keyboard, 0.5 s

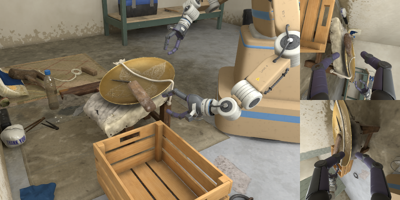R 92 410 1285, -52 69 -51, 50 73 47, 26, tips 0 -22 146, 0 21 147. L 68 484 858, -82 21 53, -25 -97 -1, 55, tips 0 36 146, 0 -35 147. Camera 807, 0 48 88, 100 0 0

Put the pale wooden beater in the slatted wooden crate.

R> a1 f5 w1 L> a1 f6 w1 j1
